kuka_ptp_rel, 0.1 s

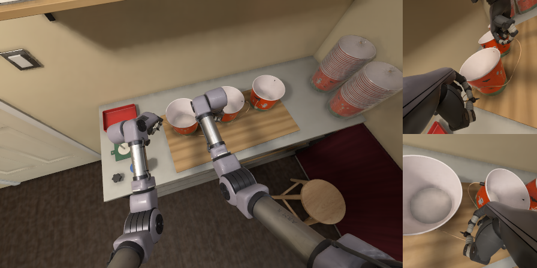R joints 35 -14 63 -15 -92 42, 577 -139 135, -39 31 -87, 72 -49 -50, 0, tips 15 35 109, 21 54 109, 5 45 63, -12 43 56, -28 40 51. L joints 26 -11 80 17 -71 -38, 617 105 149, 9 -9 -99, -76 64 -12, 0, tips 14 -36 108, 21 -54 110, 5 -45 63, -12 -42 56, -28 -41 51. Torso joints 588. Base. Camera 218 -15 859, 41 -10 -91, -24 -97 0

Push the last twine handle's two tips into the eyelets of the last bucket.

R: PTP_REL {A1 0.98, A2 -0.25, A3 -1.42, A4 -1.49, A5 0.77, A6 2.22}
R: SET_index({index_x 0.0, index_y 0.4, index_z 0.9})
L: PTP_REL {A1 1.71, A2 -0.36, A3 -4.75, A4 0.15, A5 7.92, A6 4.45}
